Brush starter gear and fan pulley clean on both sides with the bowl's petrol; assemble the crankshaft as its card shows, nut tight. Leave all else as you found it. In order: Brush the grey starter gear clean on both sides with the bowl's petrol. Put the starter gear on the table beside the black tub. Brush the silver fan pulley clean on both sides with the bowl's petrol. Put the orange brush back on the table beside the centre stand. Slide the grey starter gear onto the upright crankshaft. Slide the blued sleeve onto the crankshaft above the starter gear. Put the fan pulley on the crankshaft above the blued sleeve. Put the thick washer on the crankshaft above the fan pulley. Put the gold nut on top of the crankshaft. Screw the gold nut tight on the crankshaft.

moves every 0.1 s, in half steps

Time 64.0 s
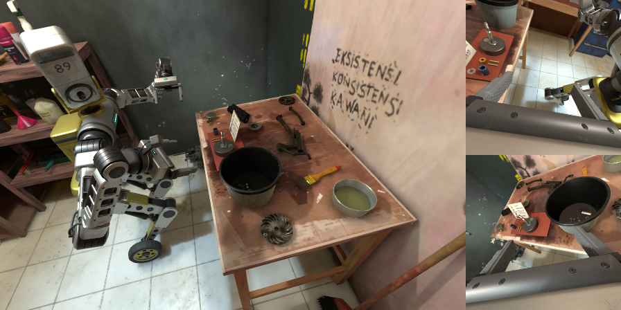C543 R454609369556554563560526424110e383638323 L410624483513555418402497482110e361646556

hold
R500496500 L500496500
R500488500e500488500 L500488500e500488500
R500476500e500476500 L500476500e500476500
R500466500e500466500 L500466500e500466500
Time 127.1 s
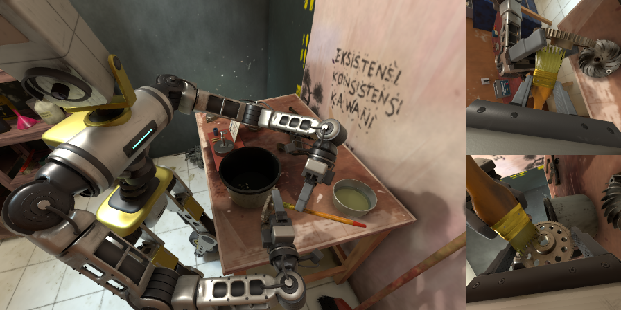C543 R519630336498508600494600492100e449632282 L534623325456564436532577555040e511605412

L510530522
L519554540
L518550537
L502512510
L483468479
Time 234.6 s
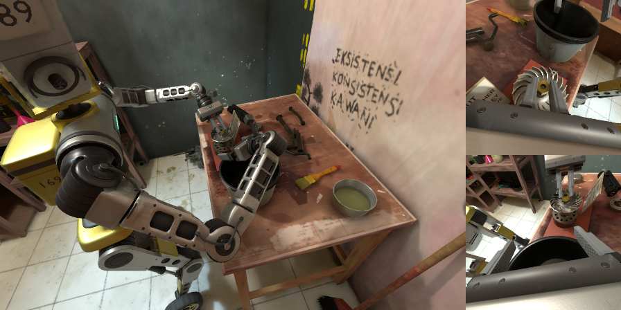C543 R489627395441555559571500570110e482622307 L477640437547560436419500441021e379612477

hold
hold
L500502500500500500510
hold
hold
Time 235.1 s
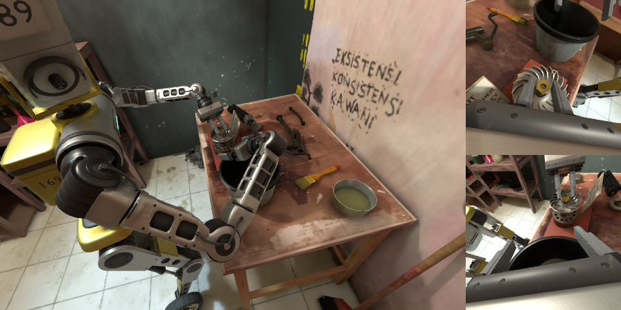C543 R489627395441555559571500570110e482622307 L477640437547560435419500441031e379612477

hold
hold
hold
L499494502
L497488505
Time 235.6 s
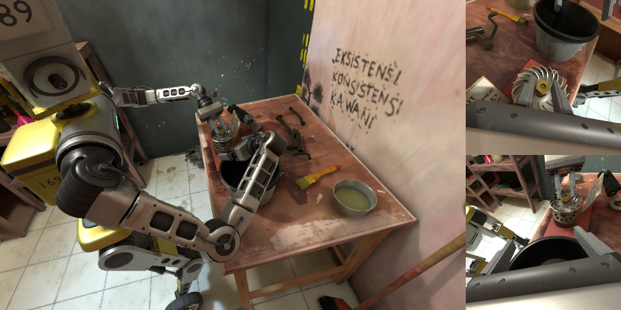C543 R489627395441555559571500570110e482622307 L477640437547560435419500441031e379612477

L493478510
L490470513499500502500
L489466515498498508500
L489466515498492514500
L493472510495482531500
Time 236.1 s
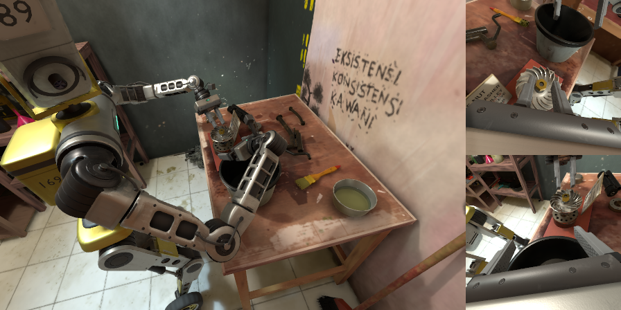C543 R489627395441555559571500570110e482622307 L474632441545562436421495439031e378607479

L496482503491474547500
L499494497491462562500
L500502496494452570500
L503504495497442572500
L503506495503436570500
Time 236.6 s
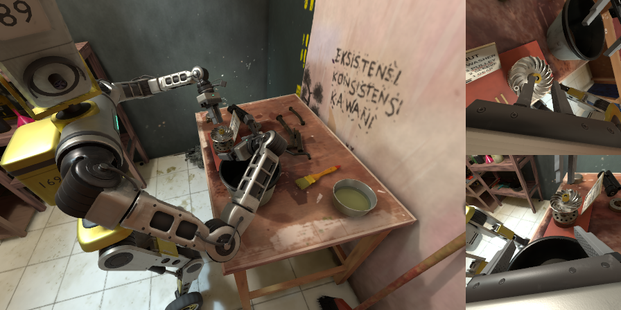C543 R489627395441555559571500570110e482622307 L474630440528579446464456418031e389602480

L503506495507432565500
L502504496514430560500
L504504497519426553500
L504506497523424546500
L504506497526420539500
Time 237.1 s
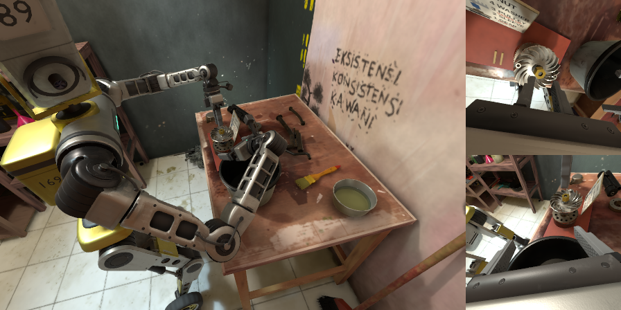C543 R489627395441555559571500570110e482622307 L474632439509595471544470416031e403596478

L505506498529420531500
L505504498529426522500
L503502499526438515500
L502502501521456508500
L502502501512472503500e512484497
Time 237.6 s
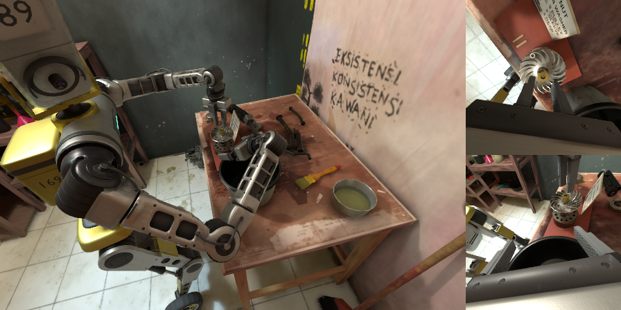C543 R489627395441555559571500570110e482622307 L476633439500600498589499454031e413593474

Re496504505 L500502500505486503500
L500500500502496501500
hold
hold
L500504500
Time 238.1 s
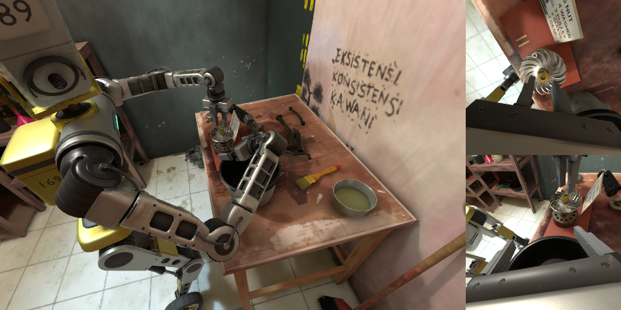C543 R489627395441555559571500570110e482623308 L476633439500600500591500460031e414591474

L498510499498502499500
L498520499
L500526500500502500500
L500530500500502500500
L501528498
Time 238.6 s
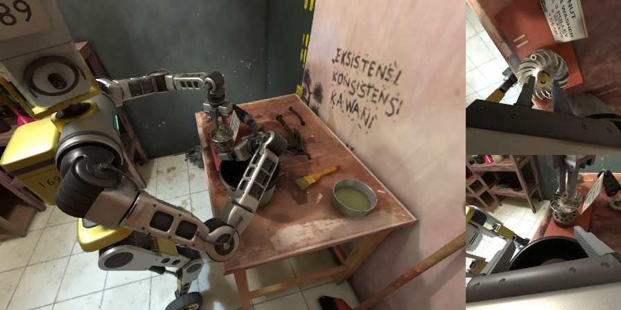C543 R489627395441555559571500570110e482623308 L476638439500600500591500458031e413594473

L500520500
L500512500
hold
hold
L500500500500500500469
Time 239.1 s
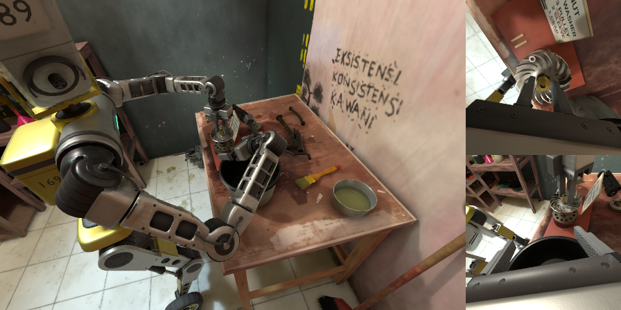C543 R489627395441555559571500570110e482623308 L475642439500600500591500458031e413595473

hold
hold
hold
hold
hold
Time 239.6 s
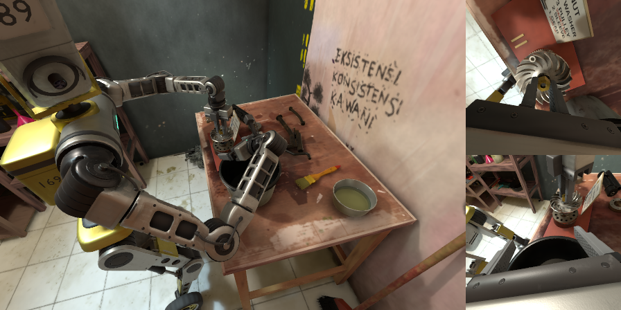C543 R489627395441555559571500570110e482623308 L475642439500600500591500458021e412595473

L500500500500544500500
L500500500500590500500
L500500500501608498500
L500500500501608498500
L502500501500608500500
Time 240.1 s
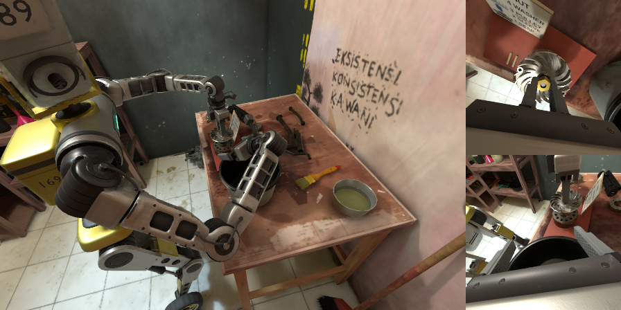C543 R489627395441555559571500570110e482623308 L475642439500600500540500408021e413593474

L502500501500608500500
L500500500501608498500
L500500500501608498500
L500500500500608500500
L500500500500608500500
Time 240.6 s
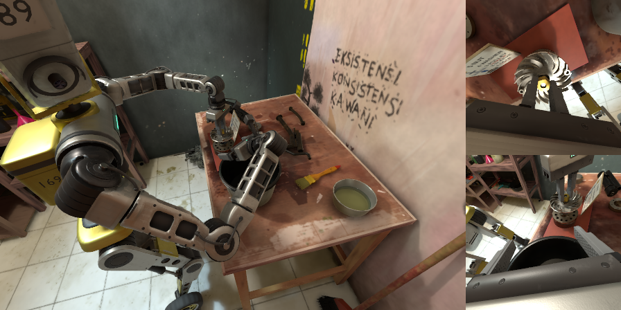C543 R489627395441555559571500570110e482623308 L475642439500600500444500417021e413590475

L501500498498608499500
L501500498498608499500
L501500498501610498500
L500500500498610499500
L500500500498608499500
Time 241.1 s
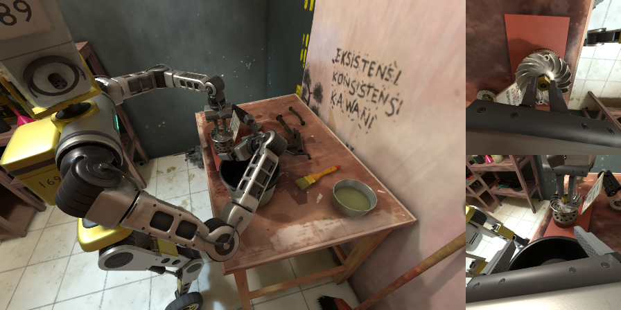C543 R489627395441555559571500570110e482623308 L475642439500600500400500504021e413588475

L501500498498608499500
L501500498498608499500
L501500498498608499500
L500500500498608499500
L500500500498608499500
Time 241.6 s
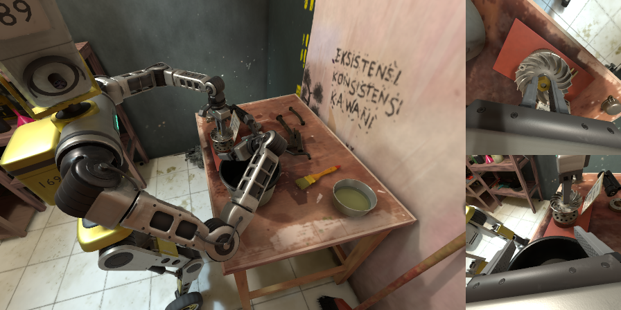C543 R489627395441555559571500570110e482623308 L475642439500600500450500586021e413586475

L500500500498608499500
L500500500498602499500
L500500500498564499500
L500500500498524499500
hold
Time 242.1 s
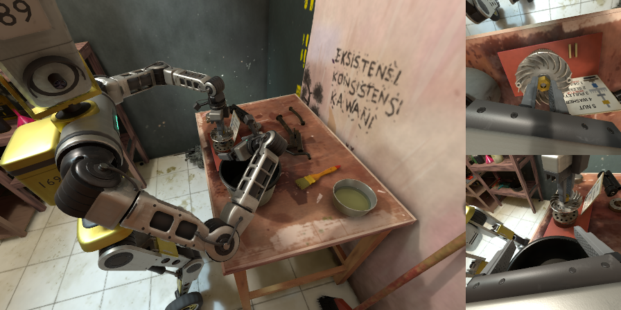C543 R489627395441555559571500570110e482623308 L475642439500600500516500599021e413585475

hold
L500500500500498500513
hold
hold
hold
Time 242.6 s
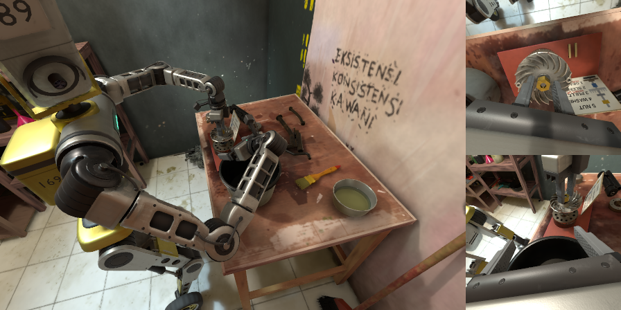C543 R489627395441555559571500570110e482623308 L475642439500600500516500599034e413585475

hold
hold
L498498499500494500500
L498498499500456500500
L500498500500416500500
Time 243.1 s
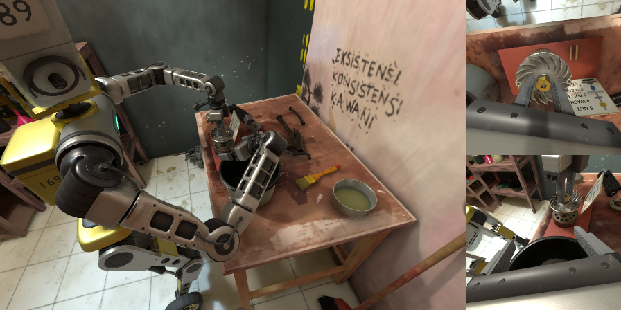C543 R489627395441555559571500570110e482623308 L475641439500600500502500600034e413585476

L500500500500396500500
L500500500500392500500
L500500500500392500500
L500500500500392500500
L500500500500392500500e500500500
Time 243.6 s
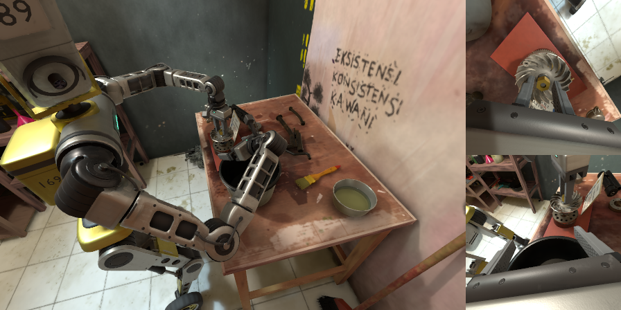C543 R489627395441555559571500570110e482623308 L475641439500600500418500557034e413588475

L500500500500392500500
L500500500500392500500
L500502500500392500500
L500500500501392498500
L500500500501392498500
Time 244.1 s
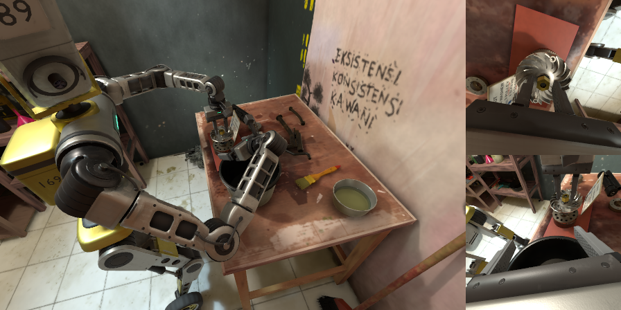C543 R489627395441555559571500570110e482623308 L475641439500600500408500461034e413589475

L499500502500392500500
L500500500498392499500
L500500500500392500500
L500500500500392500500
L500500500500392500500
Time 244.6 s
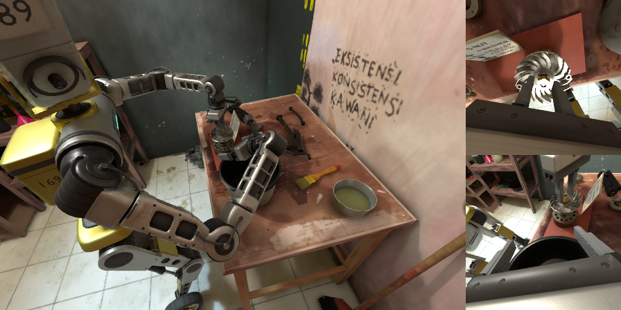C543 R489627395441555559571500570110e482623308 L475641439500600500484500401034e413592474

L500500500500392500500
L500500500500392500500
L500500500500392500500
L500500500500392500500
L500500500500392500500
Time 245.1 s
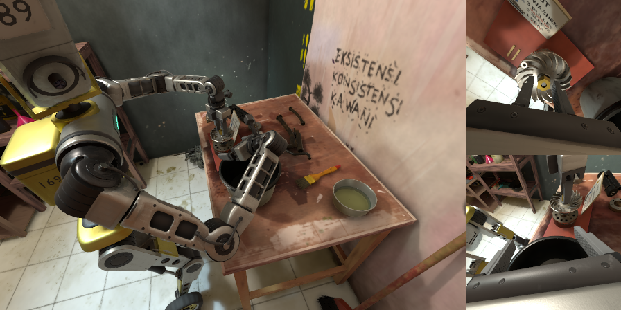C543 R489627395441555559571500570110e482623308 L475641439500600500575500434034e412595474

L500500500500392500500
L500500500500392500500
L500500500500392500500
L500500500500400500500
L500500500500436500500
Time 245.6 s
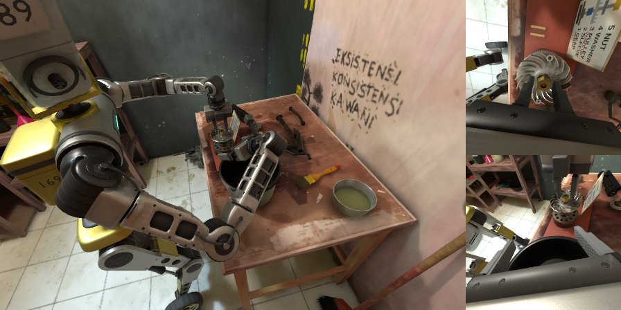C543 R489627395441555559571500570110e482623308 L475641439500600500597500526034e412598472

L500500500
L500500500
L500500500500500500500
L500500500500500500466
hold
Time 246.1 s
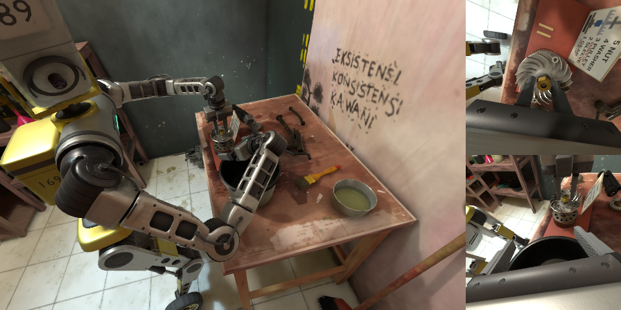C543 R489627395441555559571500570110e482623308 L475641439500600500593500536021e412599472

hold
hold
hold
hold
L498500499500544500500
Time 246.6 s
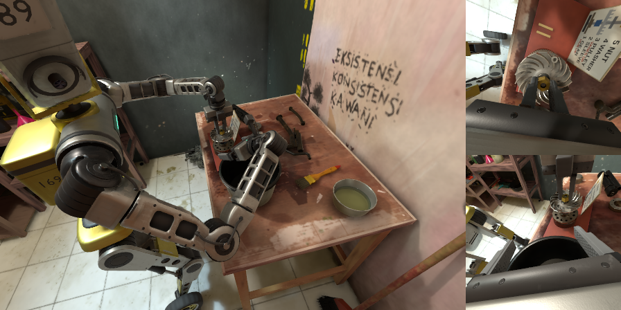C543 R489627395441555559571500570110e482623308 L475641439500600500593500536021e412599472

L498500499500590500500
L498500499500608500500
L498500499500608500500
L498500499500608500500
L498500499500610500500
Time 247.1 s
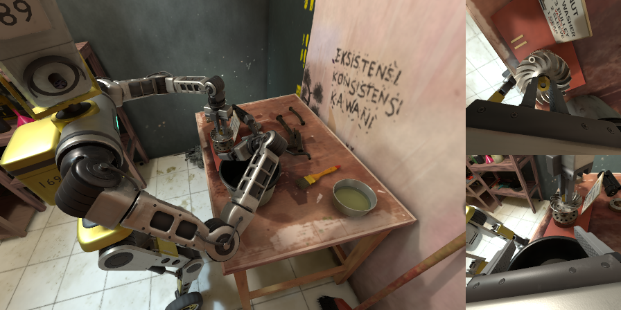C543 R489627395441555559571500570110e482623308 L475641439500600500585500448021e412595473

L498500499500610500500
L498500499500610500500
L498500499500608500500
L498500499500608500500
L497500501500610500500
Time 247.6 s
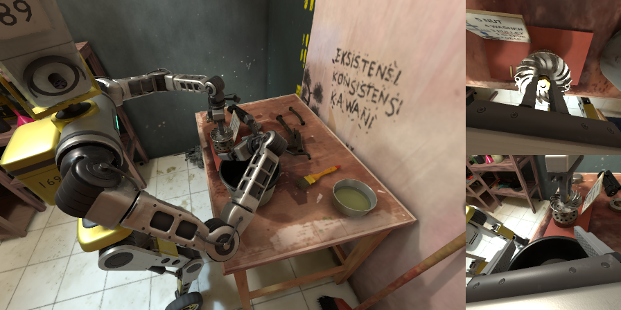C543 R489627395441555559571500570110e482623308 L475642439500600500501500400021e413592474

L497500501500610500500
L497500501500608500500
L497500501500608500500
L497500501500610500500
L497500501500610500500
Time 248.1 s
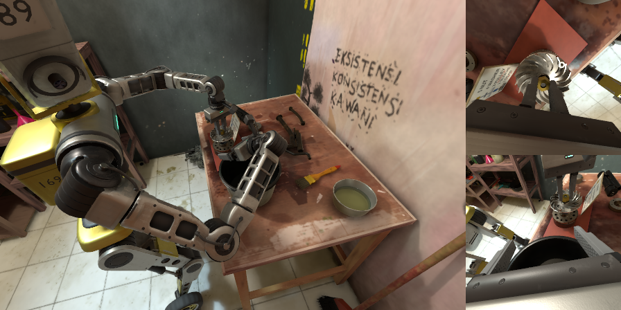C543 R489627395441555559571500570110e482623308 L475642439500600500416500446021e413590475

L497500501500608500500
L497500501500608500500
L499500502500610500500
L499500502500610500500
L499500502500608500500
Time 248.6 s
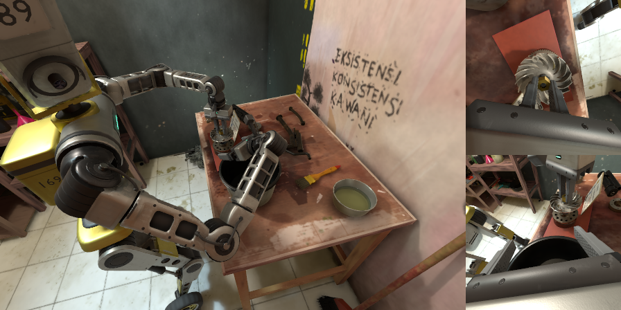C543 R489627395441555559571500570110e482623308 L475642439500600500409500542021e413588475

L499500502500608500500
L499500502500608500500
L499500502500608500500
L500500500500608500500
L500500500500600500500
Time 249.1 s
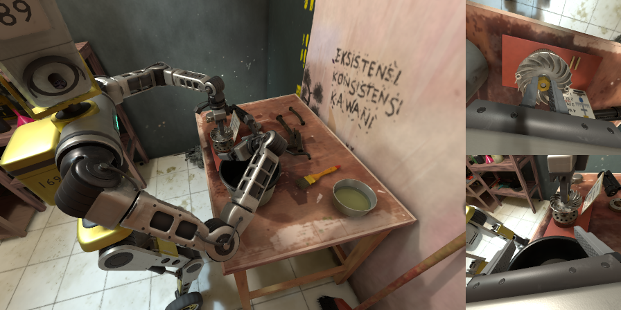C543 R489627395441555559571500570110e482623308 L475642439500600500487500599021e413586475

L500500500500564500500
hold
hold
hold
L500500500500500500513
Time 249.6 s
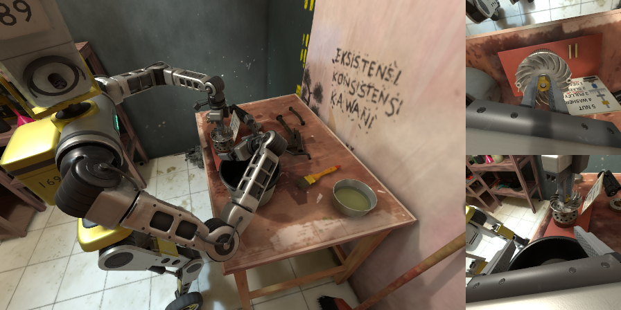C543 R489627395441555559571500570110e482623308 L475642439500600500515500599021e413585476

hold
hold
hold
hold
hold
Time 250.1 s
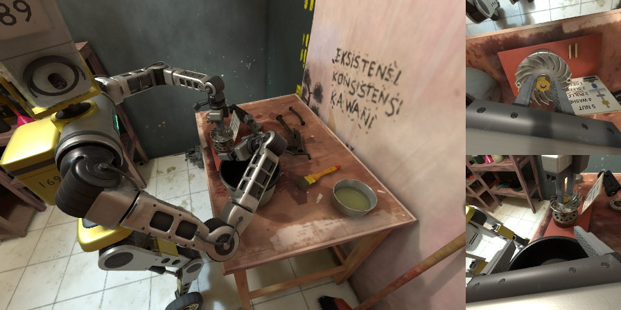C543 R489627395441555559571500570110e482623308 L475642439500600500515500599034e413585476

L500500500500476500500
L500500500500434500500e499494502
L500500500500404500500
L502500501500394500500
L502500501500392500500
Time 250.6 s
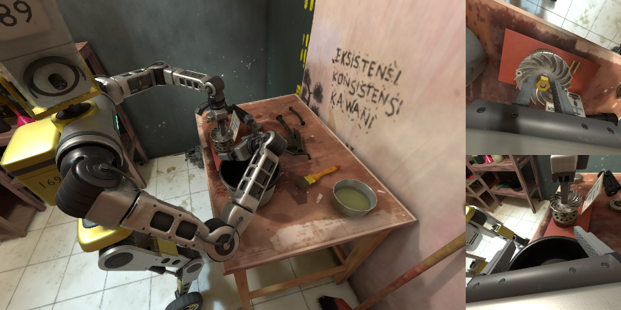C543 R489627395441555559571500570110e482623308 L475642439500600500455500589034e413585476

L500500500500392500500
L498500499500392500500
L500500500500392500500
L500500500501392498500
L500502500501392498500
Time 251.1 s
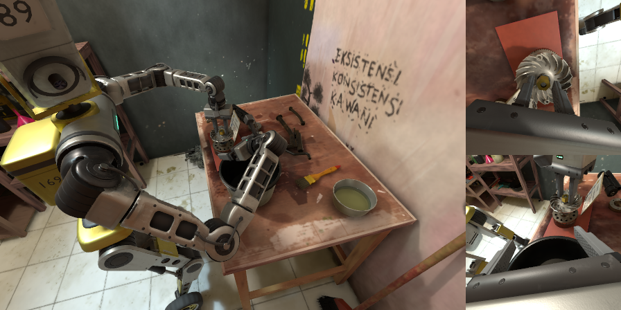C543 R489627395441555559571500570110e482623308 L475642439500600500400500510034e413587475

L500500500500392500500
L500500500498390499500
L500500500500392500500
L500500500500392500500
L501500498500392500500
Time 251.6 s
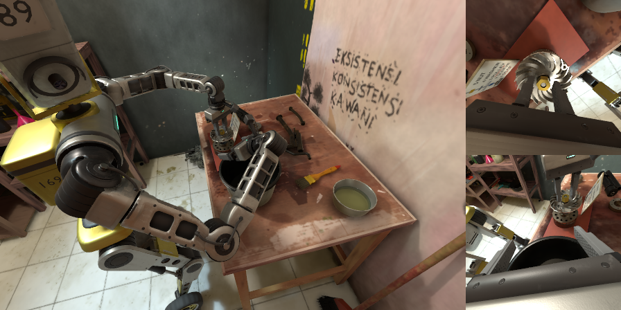C543 R489627395441555559571500570110e482623308 L475642439500600500439500421034e413590475

L500500500500392500500
L500500500500392500500
L500500500500392500500
L500500500500392500500
L500500500500392500500
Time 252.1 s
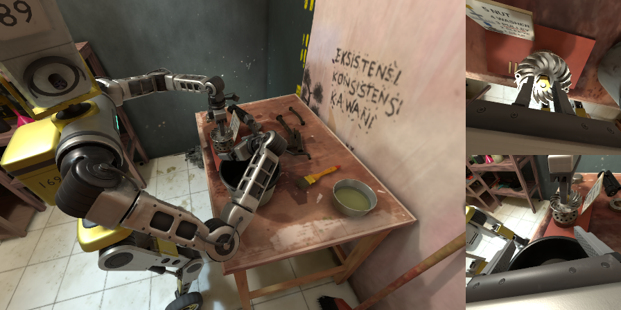C543 R489627395441555559571500570110e482623308 L475642439500600500534500406034e413593474

L500502500500392500500
L500500500500392500500
L500500500500392500500
L500500500500392500500
L500500500500392500500
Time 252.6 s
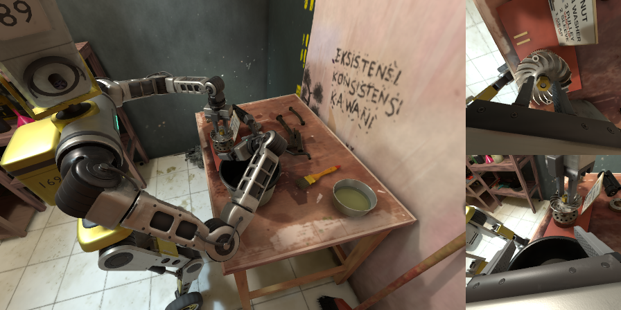C543 R489627395441555559571500570110e482623308 L475642439500600500598500479034e412596473

L500500500500392500500
L500500500500416500500
L500500500500458500500
hold
hold
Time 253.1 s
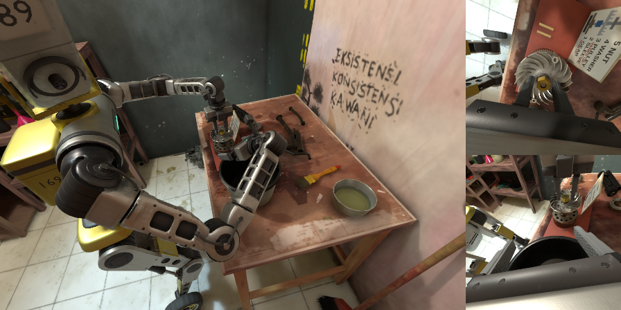C543 R489627395441555559571500570110e482623308 L475642439500600500593500537034e412598472

L500500500500502500466
hold
hold
hold
hold
